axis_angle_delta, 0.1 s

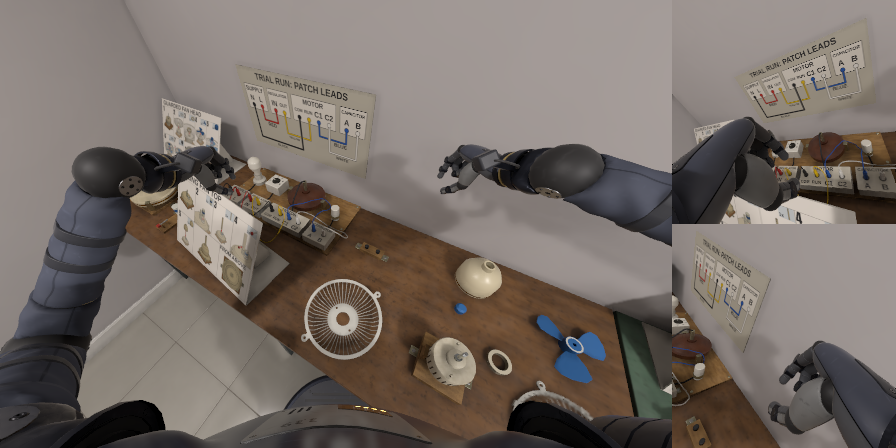R 539 -251 376, 29 26 -92, 95 0 30, 14, tips 15 26 124, 15 67 125, 6 43 74, -10 40 66, -21 40 59. L 540 251 372, 30 -26 -92, -95 1 -31, 15, tips 16 -26 124, 15 -68 125, 6 -43 74, -10 -40 66, -21 -39 59. Base. Head 0 50. Camera 127 0 711, 64 0 -77, 0 -100 0

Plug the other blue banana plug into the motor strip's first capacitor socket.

done
